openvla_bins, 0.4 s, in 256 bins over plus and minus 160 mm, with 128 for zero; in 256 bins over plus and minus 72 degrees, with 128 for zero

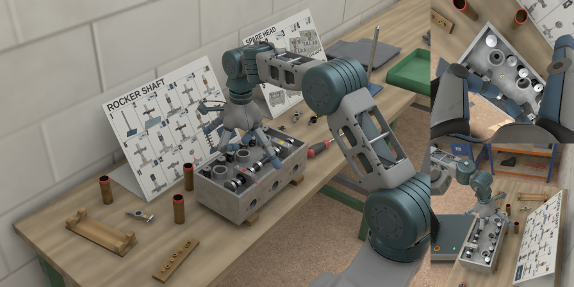R 67 21 1281, 2 82 57, 68 -43 60, 19, tips 0 -19 126, 123 0 139, 0 19 126, -123 0 139. Base. Camera 908, -1 -82 -57

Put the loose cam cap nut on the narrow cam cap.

128 158 149 128 128 128 30 128 128 129 129 128 127 128 128 129 127 128 127 128 128 128
